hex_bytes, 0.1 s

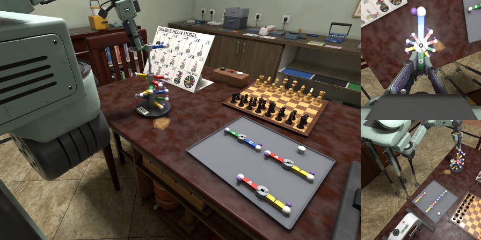R -155 173 749, 23 97 10, 40 0 -92, 13. Base. Camera 461, 0 56 83, 100 -1 0

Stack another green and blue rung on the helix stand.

801800808800800800FF4800800800
